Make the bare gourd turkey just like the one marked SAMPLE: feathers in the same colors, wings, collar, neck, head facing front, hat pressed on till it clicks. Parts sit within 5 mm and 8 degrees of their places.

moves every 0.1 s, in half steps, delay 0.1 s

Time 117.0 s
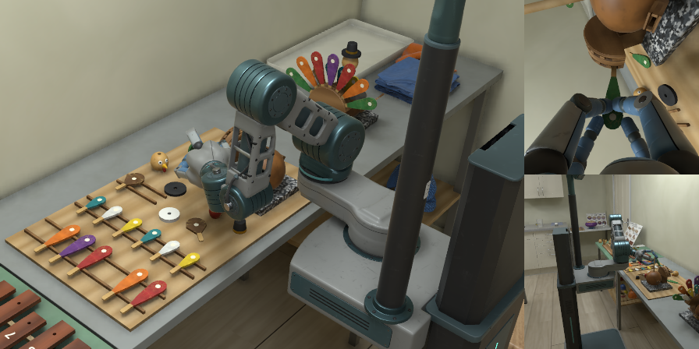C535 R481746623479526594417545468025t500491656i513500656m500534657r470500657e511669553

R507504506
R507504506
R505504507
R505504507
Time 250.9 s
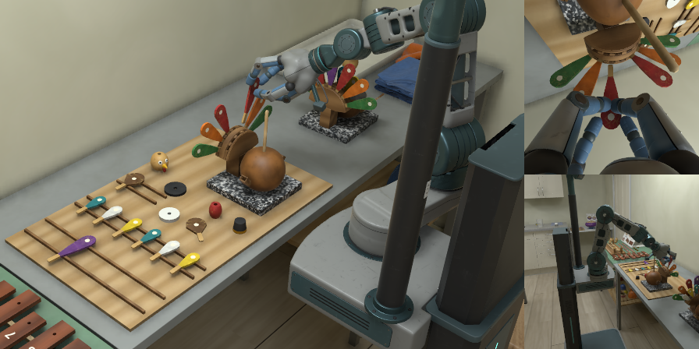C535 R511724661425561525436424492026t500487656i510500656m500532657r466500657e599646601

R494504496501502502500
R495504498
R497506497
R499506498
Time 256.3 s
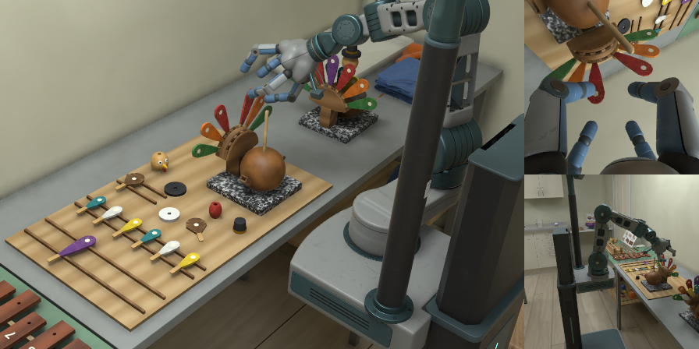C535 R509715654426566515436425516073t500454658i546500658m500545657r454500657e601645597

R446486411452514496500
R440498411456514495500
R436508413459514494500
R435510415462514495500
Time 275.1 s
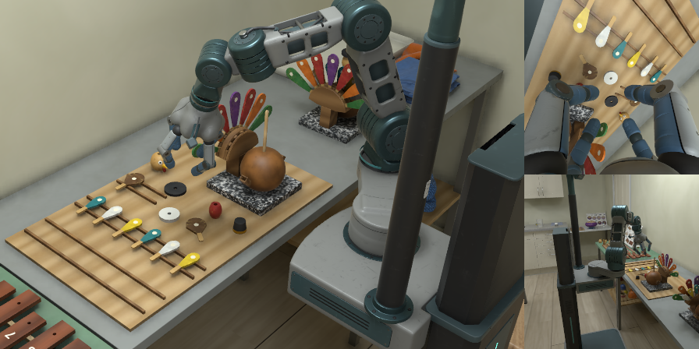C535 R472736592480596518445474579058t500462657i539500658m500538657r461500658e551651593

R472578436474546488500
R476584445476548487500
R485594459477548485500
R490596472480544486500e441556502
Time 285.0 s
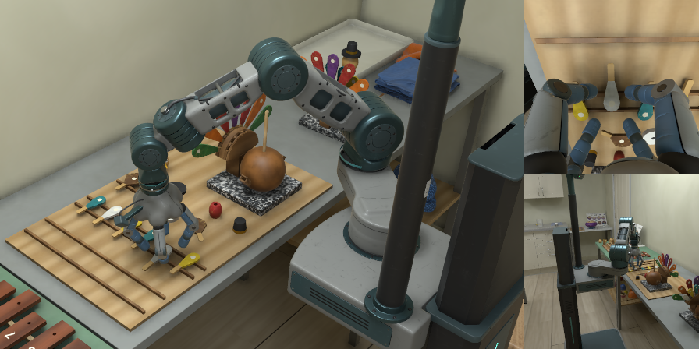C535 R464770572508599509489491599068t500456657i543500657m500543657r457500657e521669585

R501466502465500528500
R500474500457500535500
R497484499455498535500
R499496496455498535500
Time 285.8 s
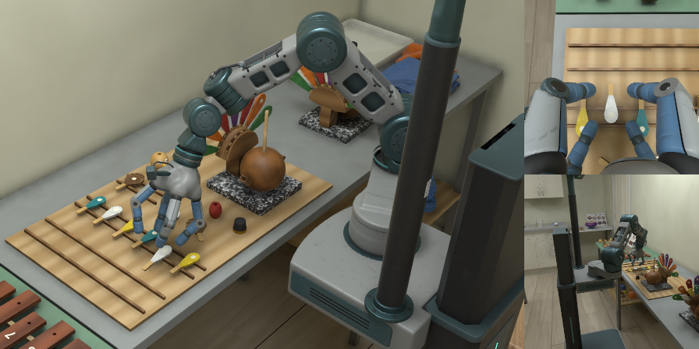C535 R463766570469587462483534592070t500456657i544500657m500544657r456500657e539667602

R499510503
hold
hold
hold
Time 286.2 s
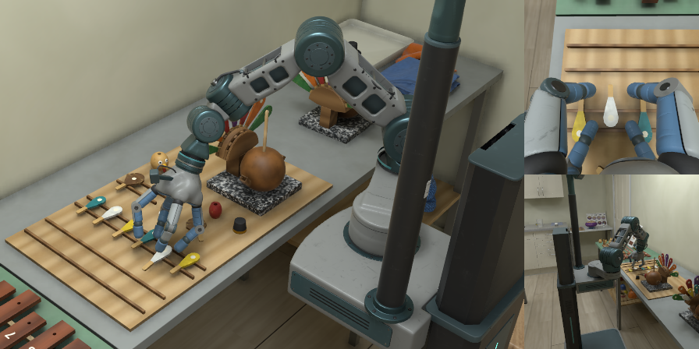C535 R462768570468586460482536592070t500456657i544500657m500544657r456500657e538668602

R502516499500498500500t500505500i496500500m500496500r504500500
R502532499
R502534499i496500500m500496500r504500500
R502524499498500501500t500505500i496500500m500496500r504500500
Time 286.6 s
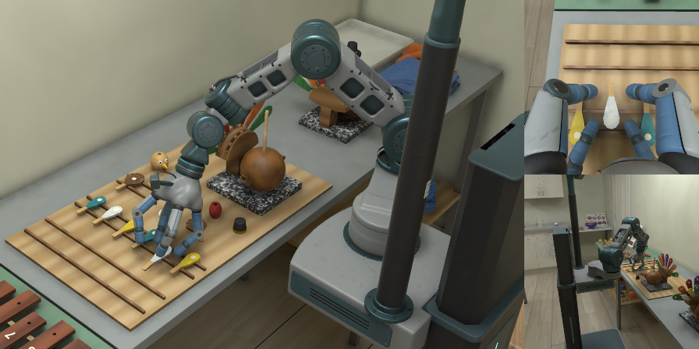C535 R463773570468586460482536591062t500460657i541500657m500541657r459500657e536670602

R503512501i496500500m500496500r504500500
R501504502t500505500i496500500m500496500r504500500
Rt500505500i496500500m500496500r504500500
Ri496500500m500496500r504500500
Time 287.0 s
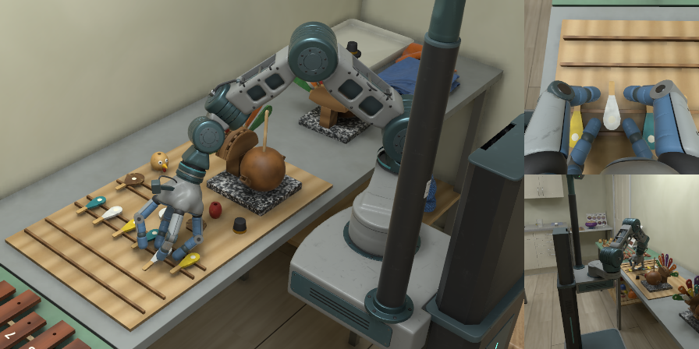C535 R463774570468585459481537591052t500466657i536500657m500537657r464500657e535671603

Rt500505500i496500500m500496500r504500500
Rt500505500i496500500m500496500r504500500
Ri496500500m500496500r504500500
Rt500505500i496500500m500496500r504500500
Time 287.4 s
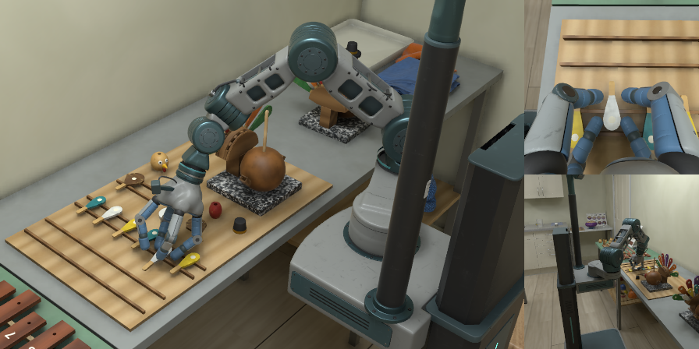C535 R463775570468585459481537591042t500472657i532500657m500532657r468500657e535671603

Rt500505500i496500500m500496500r504500500
Ri496500500m500501500r499500500
Rt500505500i496500500
Rt500505500i496500500
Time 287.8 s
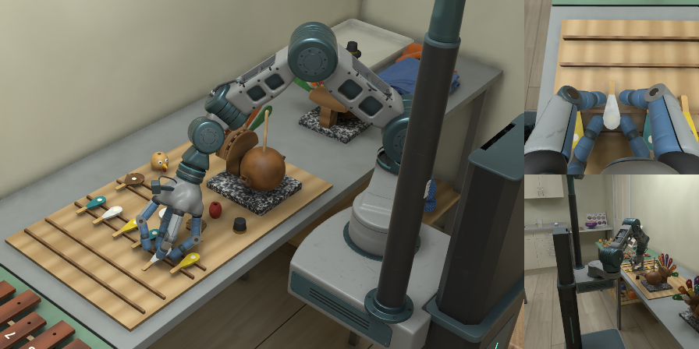C535 R463775570468585459481537591036t500477657i527500657m500532657r469500657e535671603

Rt500505500i502500500
Rt500505500
Rt500505500
Rt500505500m500501500
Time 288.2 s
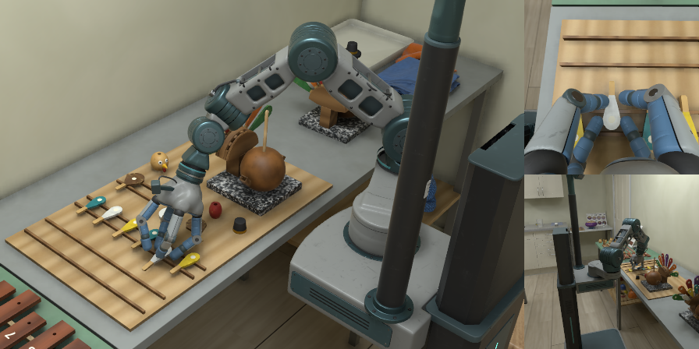C535 R463775570468585459481537591030t500483657i529500657m500532657r468500657e535671603

Rt500505500
Rt500505500
Rt500505500
Rt500505500
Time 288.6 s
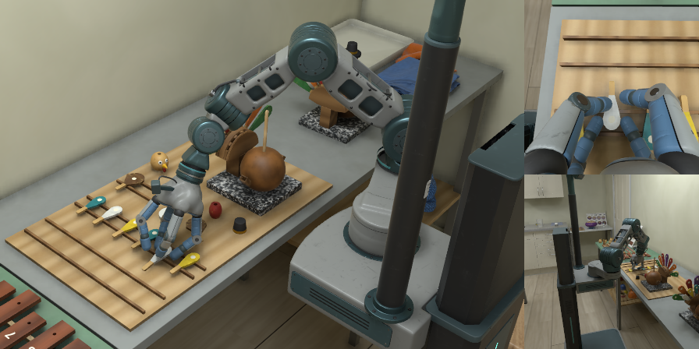C535 R463775570468585459481537591025t500489658i529500657m500533657r468500657e535671603

Rt500505500
Rt500502499i497500499m500497499r503500499
Rt500504497i491500497m500491497r509500497
Rt500501500i496500500m500496500r504500500
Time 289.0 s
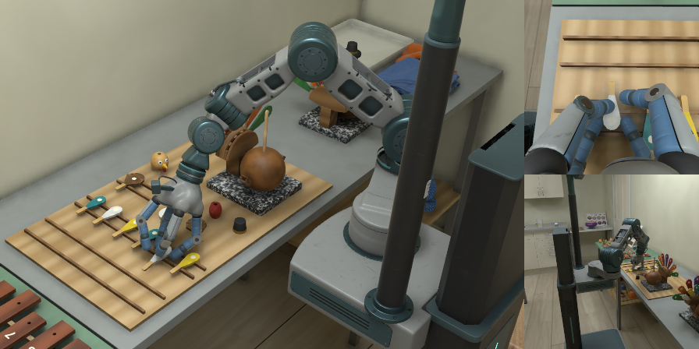C535 R463775570468585459481537591019t500494656i527500656m500531656r470500656e535671603

Rt500501501i498500501m500502501r498500501
Ri499500502
Ri498500501
Ri496500500
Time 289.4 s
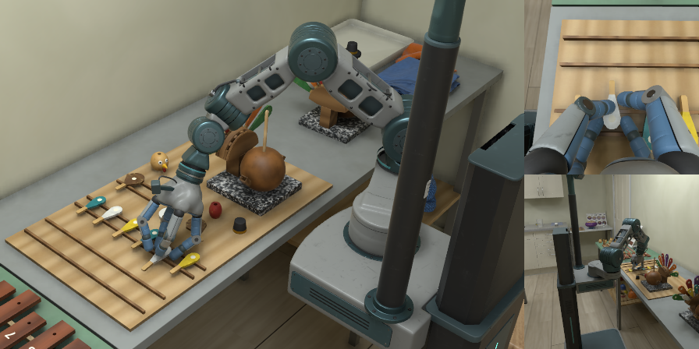C535 R463775570468585459481537591019t500494657i524500657m500533657r469500657e535671603

Ri495500500
hold
Ri496500500
Ri495500500
hold
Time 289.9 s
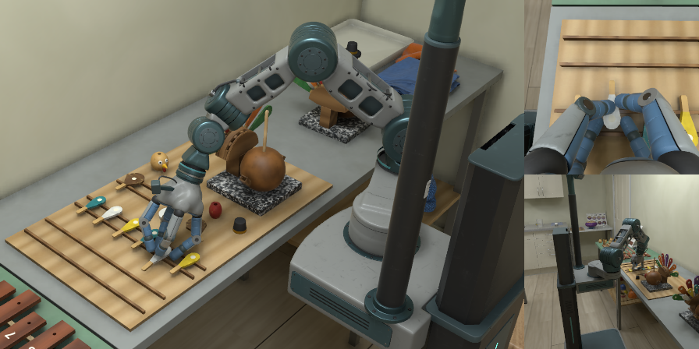C535 R463775570468585459481537591019t500494657i518500657m500533657r468500657e535671603

Ri495500500
Ri495500500
Ri494500500
Ri494500499
Ri493500499
Ri492500499
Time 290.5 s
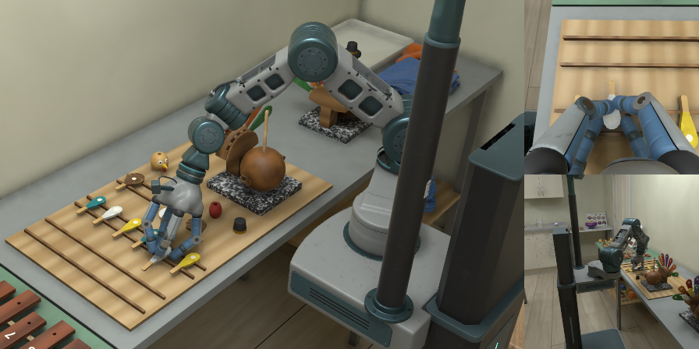C535 R463775570468585459481537591020t500494658i514500659m500533657r468500657e535671603

Ri493500498r501500500
Rt500504498i491500495m500495498r505500498
Rt500501499i492500497m500497500r504500500
Rm500496500r504500500
Rt500502499i493500497m500499500r501500500
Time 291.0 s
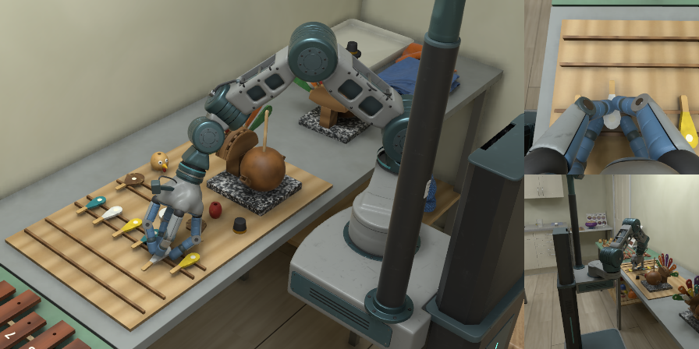C535 R463775570468585459481537591018t500494658i513500660m500531657r471500657e535671603

Rt500503498i491500495m500497499r503500499
Rr503500498
hold
Ri492500496
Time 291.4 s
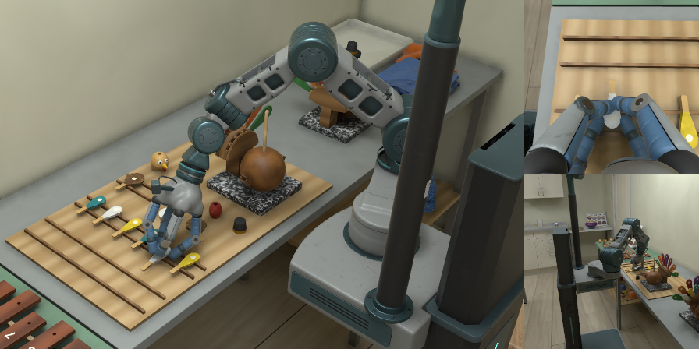C535 R463775570468585459481537591018t500494657i513500659m500531657r472500657e535671603

hold
hold
Rt500502499i493500496
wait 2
Rt500501498i493500496
hold
R500482500502500499500i494500497
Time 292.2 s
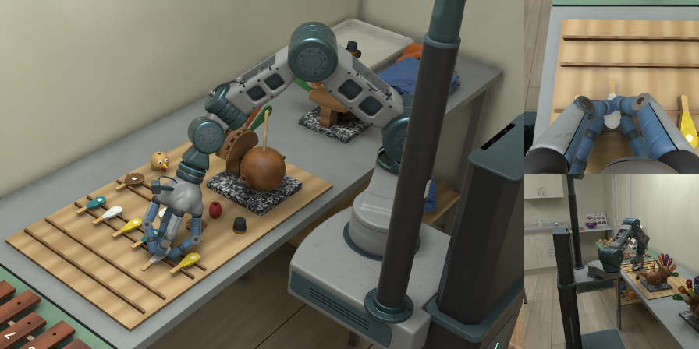C535 R463775570468585459481537591018t500494656i513500659m500531657r472500657e535671603

R500458500504498501500i494500497
R501440502518488508500
R505434507533478514500
R509438514542472517500
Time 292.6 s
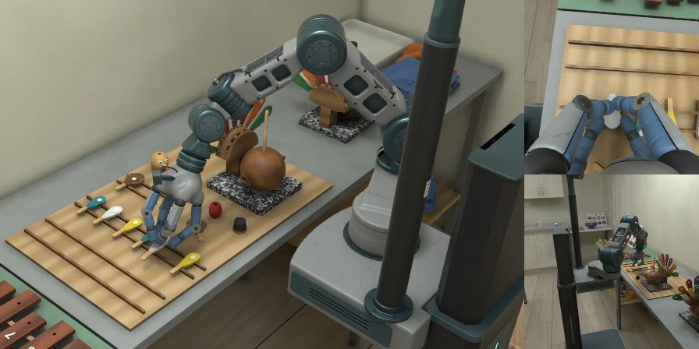C535 R463764571466588467472524593018t500494656i513500658m500531657r472500657e542663600

R509444518546468515500t500501500i495500497
R510452522547468513500
R511458526548468510500t500501499
R512464527550468507500
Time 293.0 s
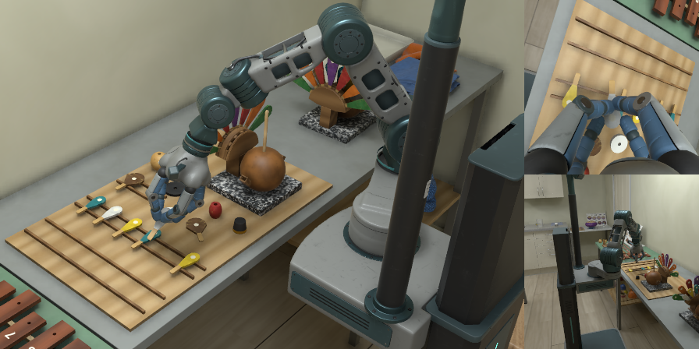C535 R465753576462592489450490586018t500494656i514500658m500531657r472500657e551656594

R513466529548468504500
R514470531549468501500
R514472533551468499500i495500498e504478488
R514474533550468497500t500500499
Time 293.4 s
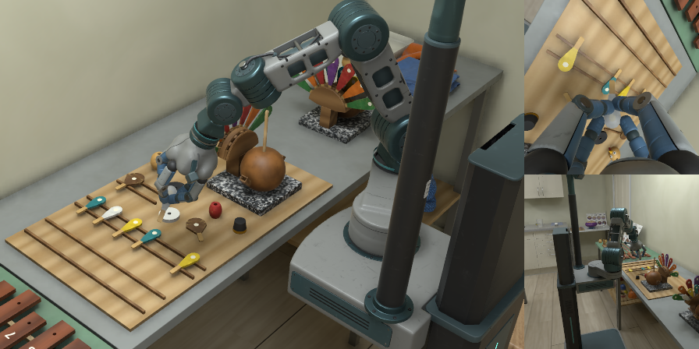C535 R468746583460591511432462563018t500494656i514500658m500531657r472500657e555652591

R512478534551470494500i496500498
R517480534550472490500e486490486
R517480536551472488500
R514484539550472486500t500501500
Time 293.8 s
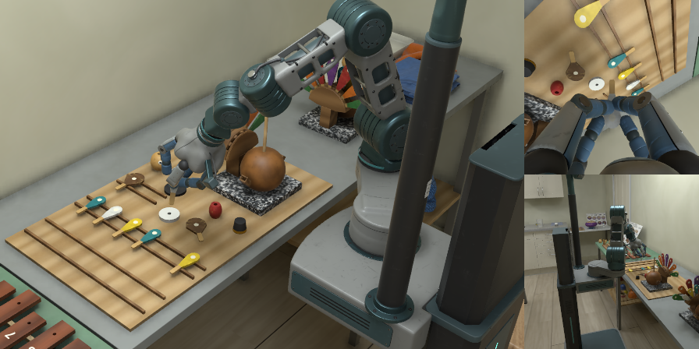C535 R471742591459585533419449531019t500493655i514500658m500531657r472500656e553649589

R518486538551472481500
R518486538550474480500
R516490539549476478500
R519492540549478476500
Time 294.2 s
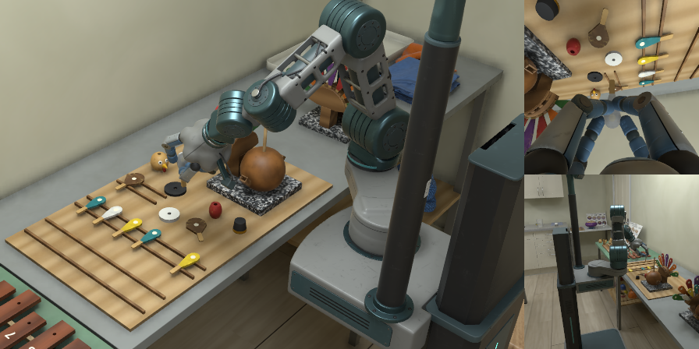C535 R475738600462575554410456497019t500493655i514500658m500531657r472500656e550650585

R519494540548478474500
R520496542547480472500
R522498543548482470500t500500499i496500498
R525504544548484468500
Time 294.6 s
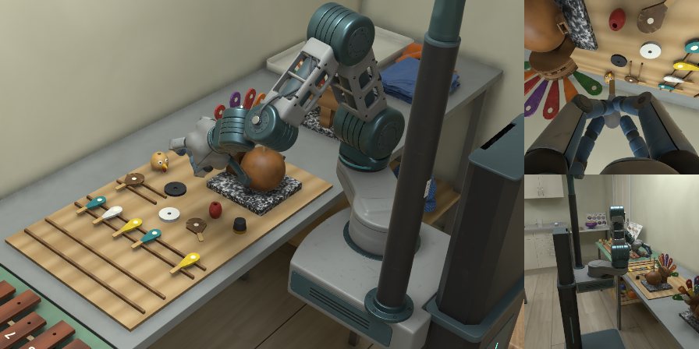C535 R479737610465561572406481471019t500493655i514500658m500531657r472500656e544652579

R527508544545486466500
R530516547545490465500
R533524550542492463500
R531528544532494471500
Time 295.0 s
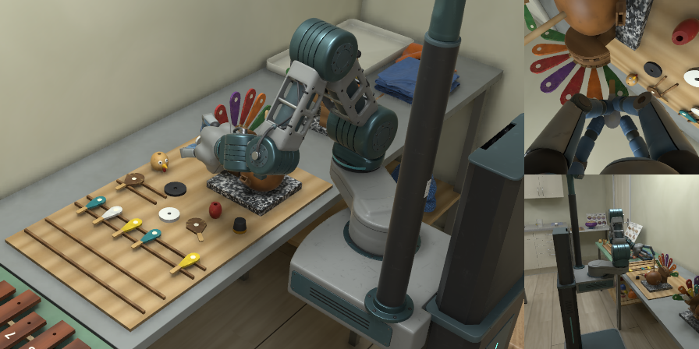C535 R485740620471543586409516462019t500493655i514500658m500531657r472500656e535658571

R528526535519496482500
R518518521
R508508510
R501502502500502500500
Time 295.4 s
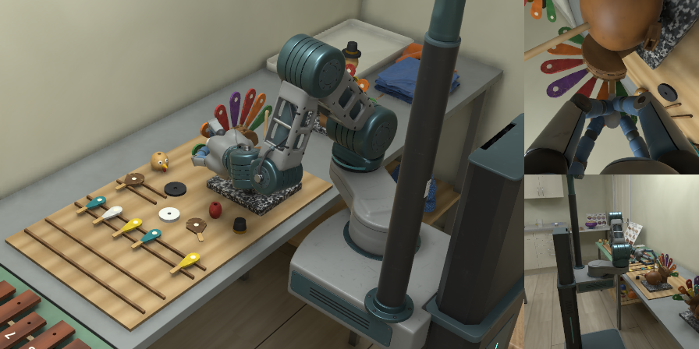C535 R489743625473537589411526462019t500493655i514500658m500531657r472500656e532662568

hold
R499500498500500500500
hold
hold
hold
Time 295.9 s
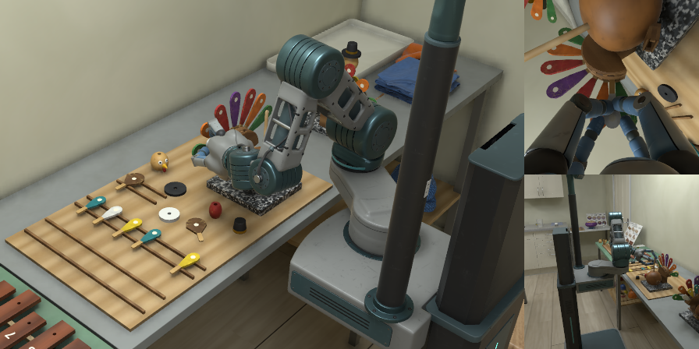C535 R489743625473537589411526462019t500493655i514500658m500531657r472500656e532662568

hold
R501500502
R501500504
R503502508
R503504509499498498500
R505504507
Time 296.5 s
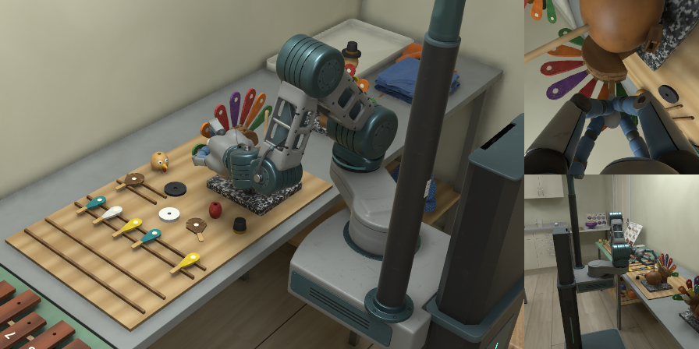C535 R490744626473537589412527462019t500493655i514500658m500531657r472500656e532662568

R504504505500500500500
R503504503
R504504505
R507506506
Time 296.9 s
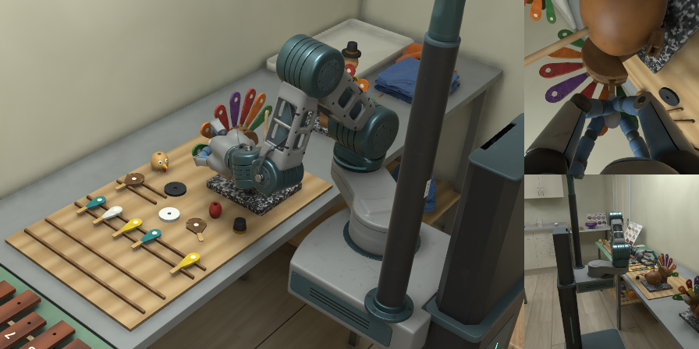C535 R490745627473537589412527462019t500493655i514500658m500531657r472500656e532662569

R507506506
R505506507
R505506507
R505504507
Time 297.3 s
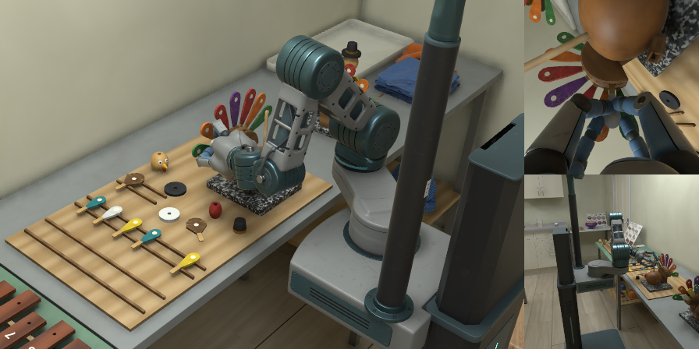C535 R492746629473537589412527462019t500493655i514500658m500531657r472500656e532663569

R507504506
R507506506
R504506505
R504506505
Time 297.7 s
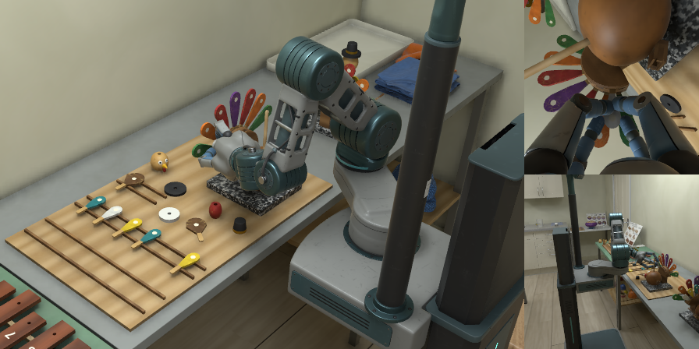C535 R493747630473537589412527462019t500493655i514500658m500531657r472500656e532664569

hold
hold
R501500502
hold
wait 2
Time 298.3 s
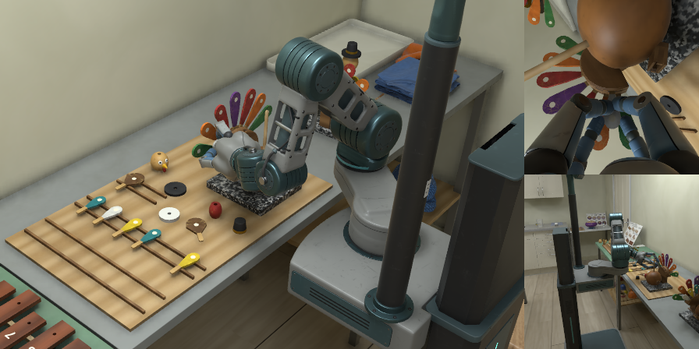C535 R493748631473537589412527462019t500493655i514500658m500531657r472500656e532664569

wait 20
Rt500495502i502500499m500498499r501500500
Rt500482503i514500501m500501500r498500501
Rt500473502i524500501m500503500r495500501
R497496497t500475500i523500500
R492490490i514500499m500502500r496500500
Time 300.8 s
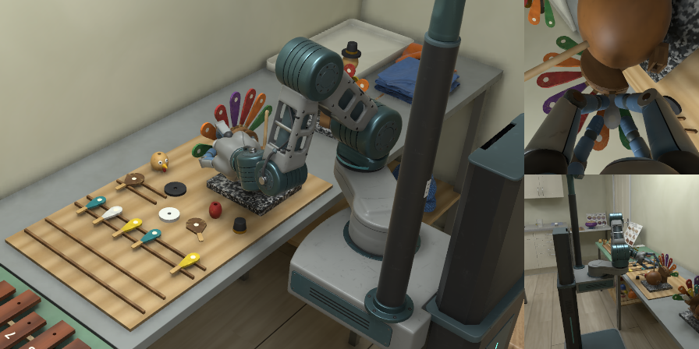C535 R493748631473537589412527462041t500473657i529500659m500533657r469500657e532664569

R481480477t500495500i505500499
R470470464495502504500r499500500
R459462453482510515500t500501501i499500500
R451462448470518528500t500501500i498500500
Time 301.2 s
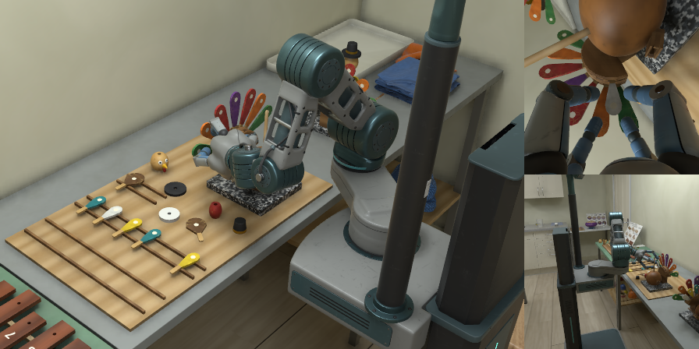C535 R488743625474540588410524462052t500464657i537500658m500534657r466500657e533659570

R449472453463522533500t500501500
R450484461461524533500t500501500
R452496468461526533500i499500500
R454502474462528531500t500501500i499500500
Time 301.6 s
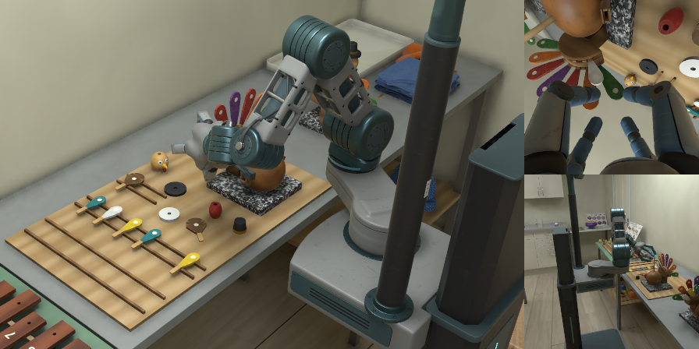C535 R478738615477557579403493476051t500465657i536500658m500534657r466500657e534655576

R454508479463532528500
R453512481463532526500t500501500i499500500
R450518484463534526500i499500500
R451520488462536524500
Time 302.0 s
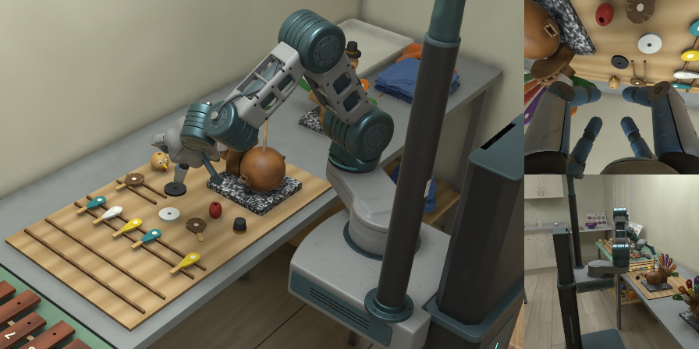C535 R468741610481572566405470505050t500466657i535500658m500534657r466500657e531655580

R450520491463538522500
R449522493464538519500
R447526496464540517500
R446528498466542517500
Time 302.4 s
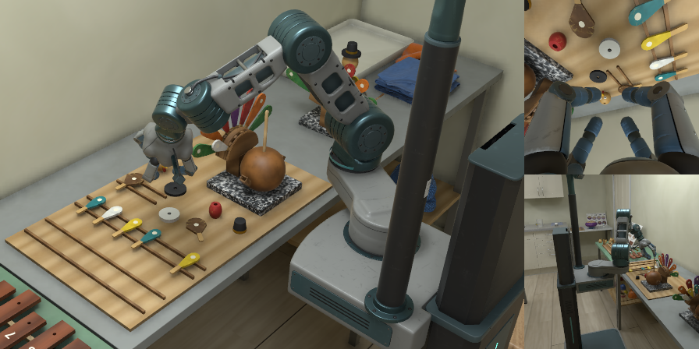C535 R457746607486585550416463540049t500466657i534500658m500534657r466500657e524658585

R446528498467544514500
R446530498466544512500e462534529
R445532501465544510500e459544534
R446532503467546508500e457542535
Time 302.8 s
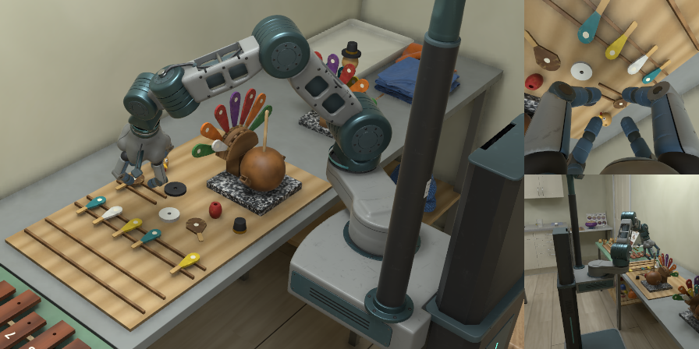C535 R446752606491594532439469573049t500466657i534500658m500534657r466500657e515666590

R448532504467548503500e450546537
R449536501468548501500
R456536503470548500500
R467538503472546500500
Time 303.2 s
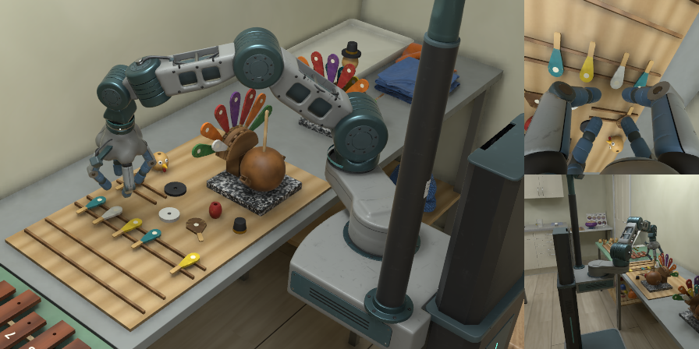C535 R435759606497599512470488594049t500466657i534500658m500534657r466500657e504676597

R480538503480532499500
R494536502489516498500
R499522498494506500500
hold
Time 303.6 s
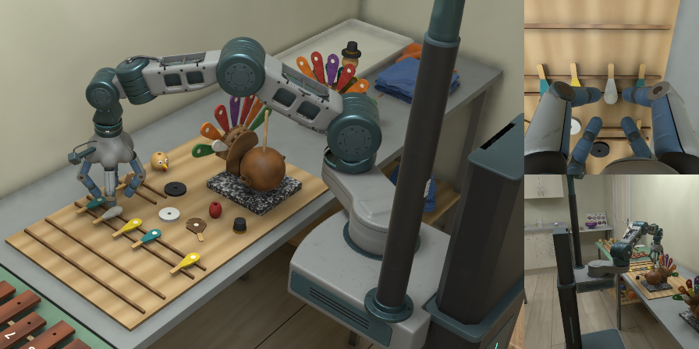C535 R431766606501600501490499599049t500466657i534500658m500534657r466500657e500681602

hold
hold
R501516502t500504500i495500500m500495500r505500500
R503532503500498500500
